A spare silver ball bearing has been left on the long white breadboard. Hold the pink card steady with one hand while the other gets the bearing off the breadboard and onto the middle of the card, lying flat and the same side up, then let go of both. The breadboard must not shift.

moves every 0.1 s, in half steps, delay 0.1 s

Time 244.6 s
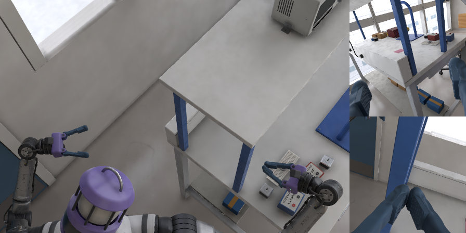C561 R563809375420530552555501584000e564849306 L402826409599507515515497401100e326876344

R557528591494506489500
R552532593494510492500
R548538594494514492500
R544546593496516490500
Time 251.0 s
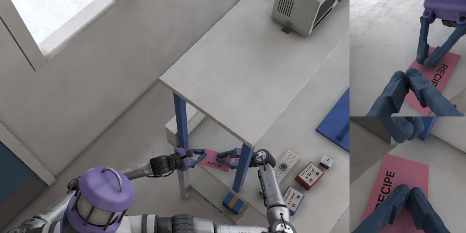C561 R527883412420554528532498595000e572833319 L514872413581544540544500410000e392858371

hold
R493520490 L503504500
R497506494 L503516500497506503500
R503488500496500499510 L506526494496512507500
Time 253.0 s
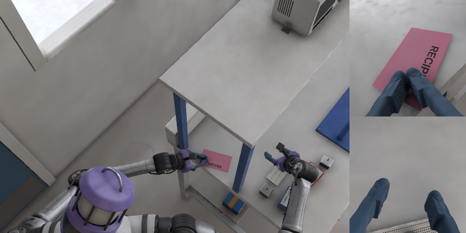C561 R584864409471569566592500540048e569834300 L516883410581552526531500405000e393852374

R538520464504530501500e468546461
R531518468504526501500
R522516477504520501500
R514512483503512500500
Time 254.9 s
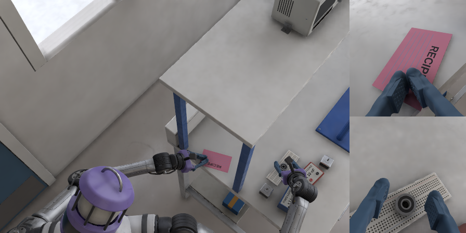C561 R594875401489566574599500514048e561845290 L516883410581552526531500405000e393852374

R504524504
R501518501
R500512500
R500508500
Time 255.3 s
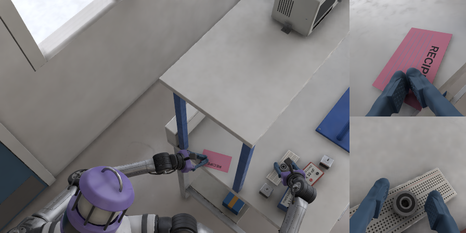C561 R594879402489566574599500514048e561846291 L516883410581552526531500405000e393852374

R501506501
hold
hold
R500500500499502499460
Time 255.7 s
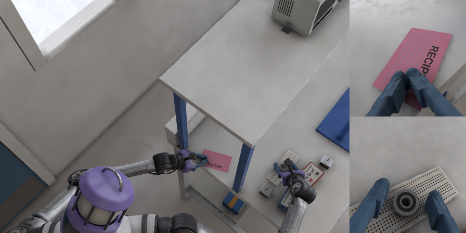C561 R595880402489566574599500514048e561847291 L516883410581552526531500405000e393852374

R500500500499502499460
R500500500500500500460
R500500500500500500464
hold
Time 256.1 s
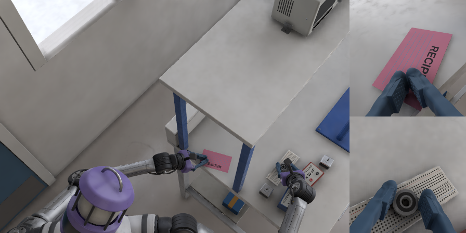C561 R594880402490567574599500513030e561846291 L516883410581552526531500405000e393852374

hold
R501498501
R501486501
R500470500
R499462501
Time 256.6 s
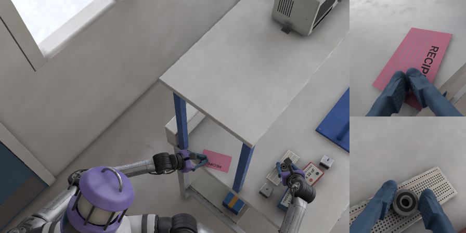C561 R595879402491566574599499513030e561846291 L516883410581553526531500405000e393852374

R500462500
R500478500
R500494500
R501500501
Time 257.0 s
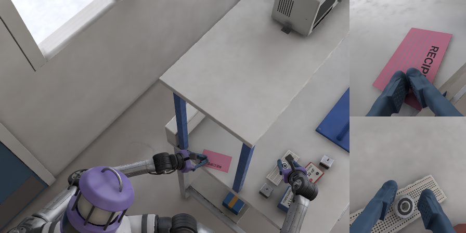C561 R594871402491567574599499513021e562844291 L516883410581552526531500405000e393852374

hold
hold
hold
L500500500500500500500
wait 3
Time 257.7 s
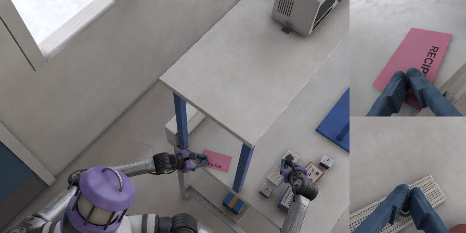C561 R595871402491567574599499513000e562844291 L516882410581552526531500405000e393852374

hold
R500500500500500500540
R500500500500500500540
R500500500500500500540
R500500500500500500534
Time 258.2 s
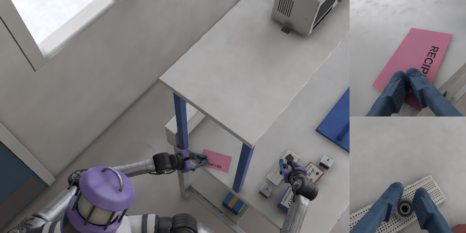C561 R595871402491567574599499513026e562844291 L516882410581552526531500405000e393852374

hold
hold
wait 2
R504520499500494500500
R507538496497490500500
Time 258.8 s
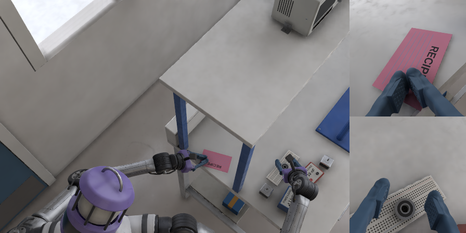C561 R595872402490567574599499514048e562844291 L515882410581552526531500405000e393852374

R507538498497490500500
R503528500
R501518499500498500500
R500510500
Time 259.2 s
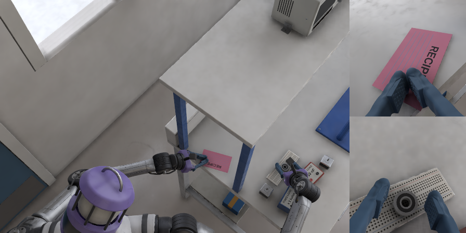C561 R596879401486567572598500520048e562845293 L515882410581552526531500405000e393852374

R500506500
hold
hold
R500500500500500500460
R500500500500500500460
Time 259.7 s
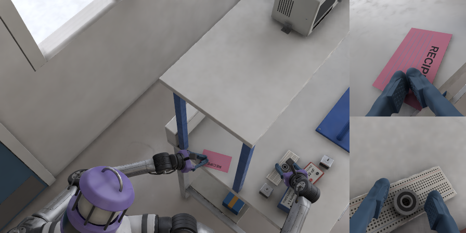C561 R596880401486567573598500520048e562846293 L515882410581552526531500405000e393852374

R500500500500500500460
R500500500500500500460
R500500500500500500490
R500500500500500500490
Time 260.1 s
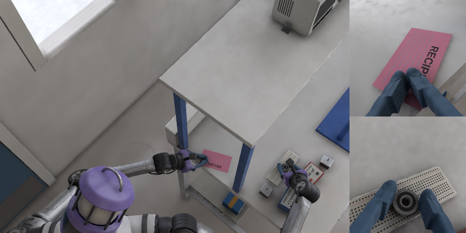C561 R596880401486567573598500520030e562846293 L515882410581552526531500405000e393852374

R500500500500500500490
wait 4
R500488500
R500474500
R499462501
R499458501
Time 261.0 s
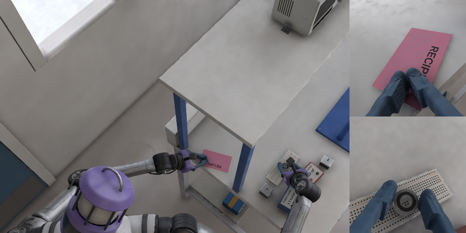C561 R596876401486567573598500520030e562845293 L515882410581552526531500405000e393852374

R500472500
hold
hold
hold
R485496510500490500500
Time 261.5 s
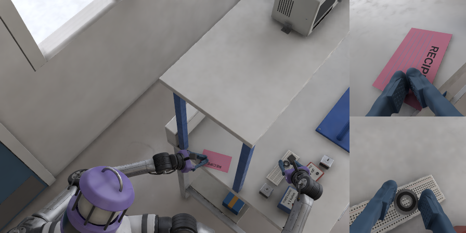C561 R596871401486567572598500520030e563843293 L515882410581552526531500405000e393852374

R465492522500480500500
R450488529500472500500
R437488531500466500500
R430490529499464501500
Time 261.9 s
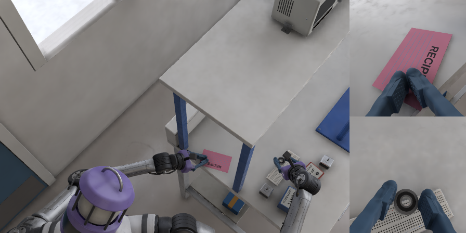C561 R589870405476567570594500533030e565842296 L515882410581552526531500405000e393852374

R424492524499464501500
R418494518500466500500
R414496514500466500500
R408502509501464501500
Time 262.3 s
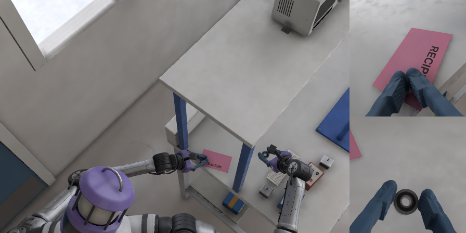C561 R572868411458568560582500557030e568840303 L515882410581552526531500405000e393852374

R404508504501464501500e509486520
R400512500500464500500
R400518497500464500500
R401524493499466501500
